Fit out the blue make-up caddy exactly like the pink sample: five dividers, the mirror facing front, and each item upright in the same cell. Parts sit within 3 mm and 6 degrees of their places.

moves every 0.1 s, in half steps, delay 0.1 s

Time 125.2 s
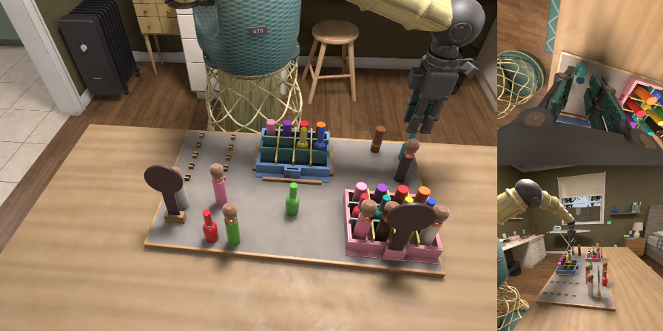C546 R592634411500600500487500401027e482541444

hold
hold
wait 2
R499500501
hold
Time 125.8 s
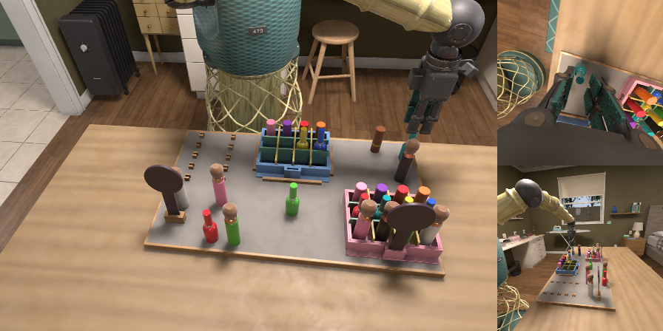C546 R592634411500600500487500401027e482542444

hold
hold
R500506500
R500516500
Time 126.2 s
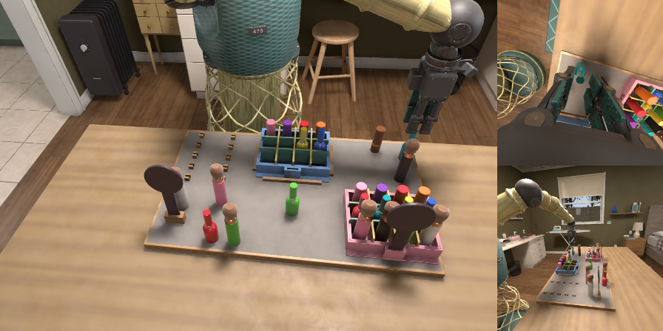C546 R592634411500600500487500401027e482541444

R500528500
R500534500
R500528500
R500516500
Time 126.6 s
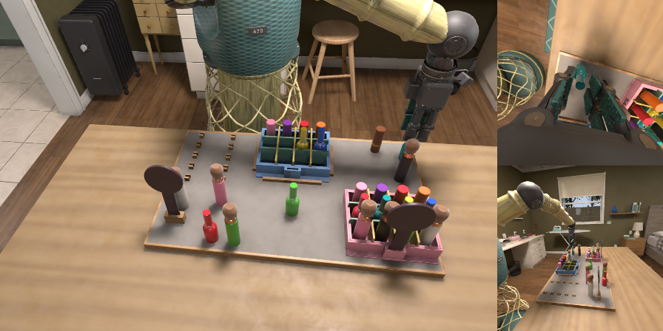C546 R592641411500600500487500401027e483544443

R499508501
hold
R500500500
hold
hold
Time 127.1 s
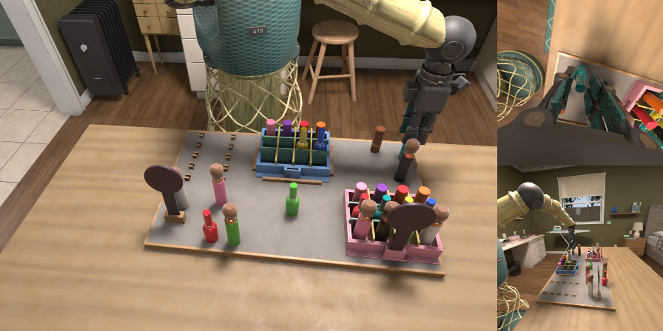C546 R592642411500600500487500401027e483544443

hold
R500500500501500499482
hold
hold
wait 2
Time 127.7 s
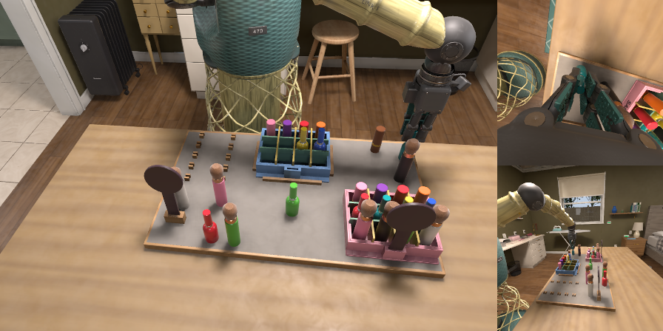C546 R592642411500600501487501401012e483545442

hold
R500492500500500500497
R500480500500500500497e494494500
R497458500500500500497e489486502
R493434501500500500497e483470511
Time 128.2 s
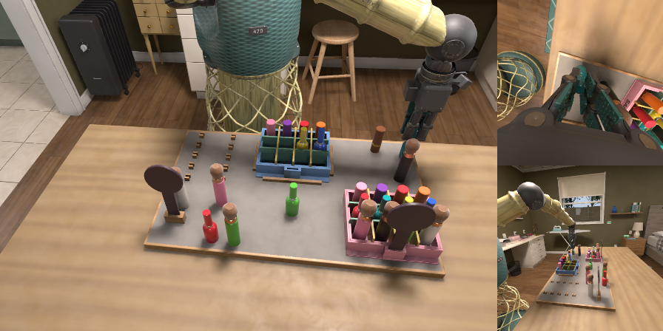C546 R592639411500600501487501401012e481543443

R477416502e470456514
R456406505e448448515
R432414505e427448512
R409436505e410450509
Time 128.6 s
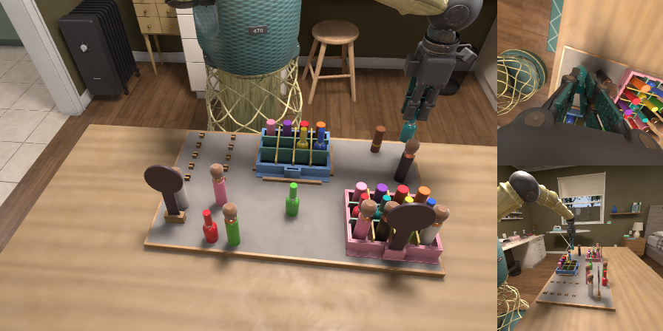C546 R585621412500600500487500401012e470532446

R396454505e399456508
R389466506e393464508
R386472509e392470512
R385474508e392474515
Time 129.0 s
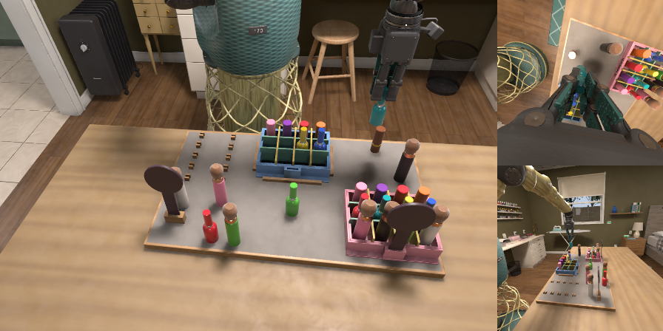C546 R562611413501600500487500401012e447523448

R386476506e393478519
R386476506e393482522
R388482508e396490522
R393494508e403498521
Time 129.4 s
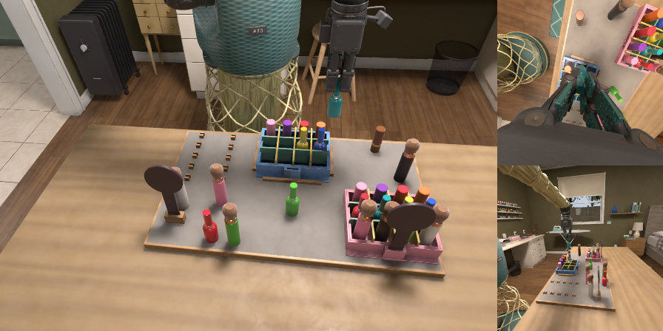C546 R537606414501600500487500401012e423519453

R411524506e420508513
R430560504e442520499
R453580502e468526489
R474586502e488526481
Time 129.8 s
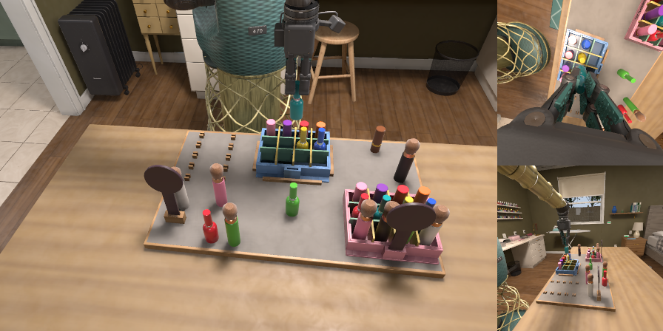C546 R519614415501600500487500401012e409523453

R491572502e502522482
R497550500e506516486
R500526500e503510492
Re503502497
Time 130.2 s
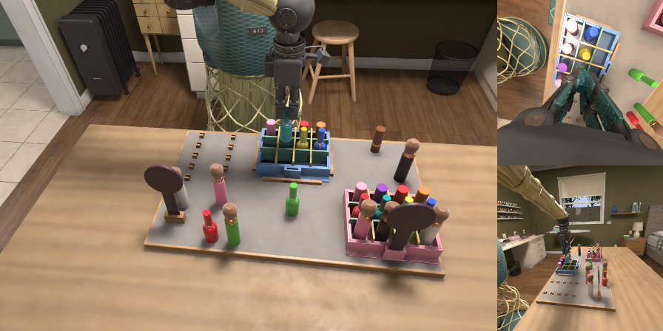C546 R516627415500600501487501401011e410527450

hold
hold
hold
hold
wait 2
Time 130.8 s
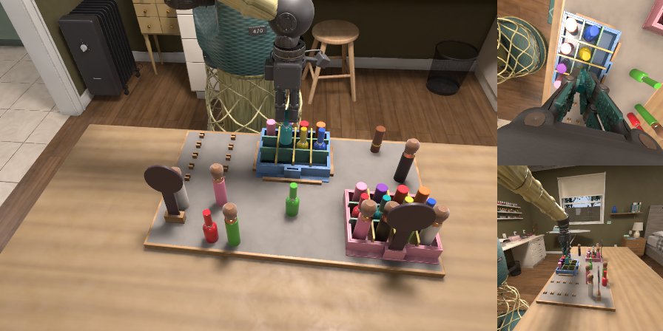C546 R516628415500600500487500401011e410527450

R501512501
R501526501497498500500
R501544501e506518486
R501556501500500500500
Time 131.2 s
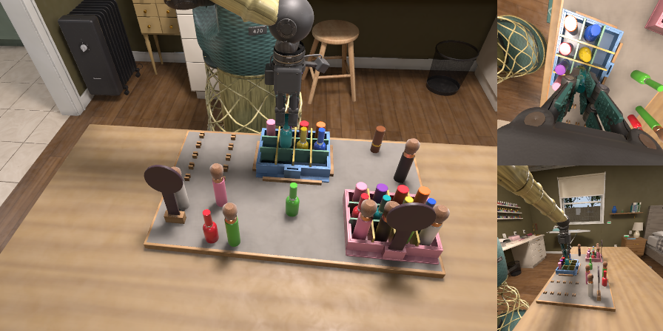C546 R517633415500600499488499401011e411528448

R500548500
R501526499
R501510501
hold
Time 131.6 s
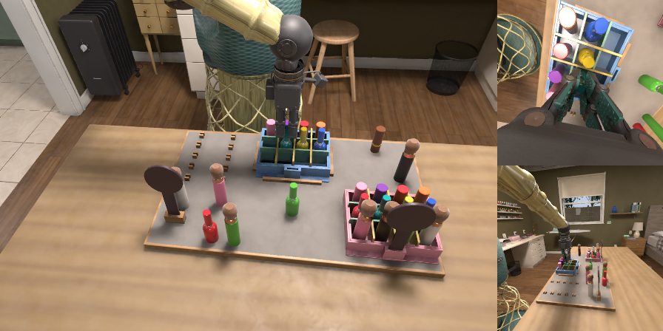C546 R517640415500600499488500401011e413531446

hold
R500502500500500500515
hold
hold
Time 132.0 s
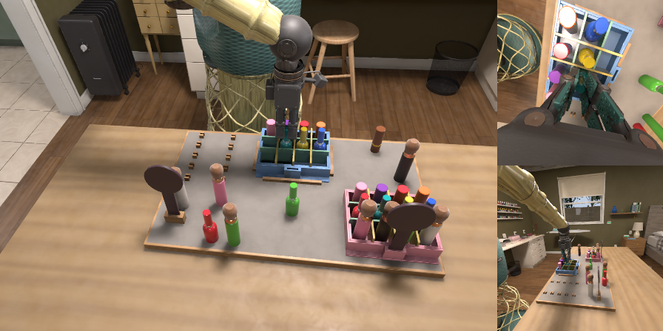C546 R517641415500600499488499401027e413531446

hold
R500496500
R500486500
R500472500
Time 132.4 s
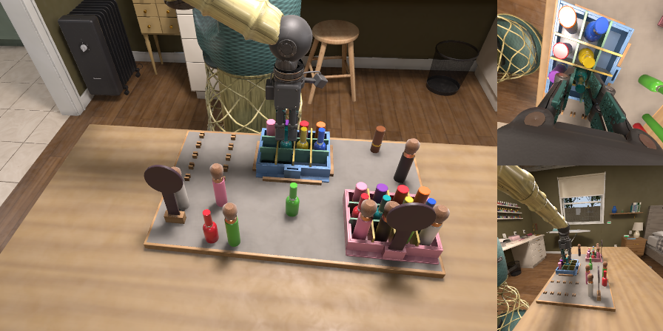C546 R517640415500600499488499401026e412530447

R495454491e483490511
R485442478e471492513
R464446452
R445454425
